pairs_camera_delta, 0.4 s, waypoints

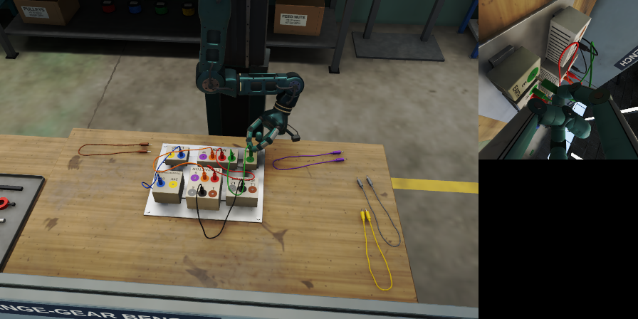R 46 -38 1234, -62 76 -21, -23 -43 -87, 14, tips 0 30 107, 7 4 149, -7 4 149. Base. Camera 1866, 0 -63 -77

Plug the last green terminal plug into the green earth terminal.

position x=+0 y=+8 z=+9 rotation rx=+0.1 ry=-0.2 rz=+0.2 grip=-13 thumb thumb_x=+0 thumb_y=+0 thumb_z=+0 index index_x=-8 index_y=-4 index_z=-5 middle middle_x=+7 middle_y=-4 middle_z=-5 | base forward=+0 left=+0 turn_left=+0.0
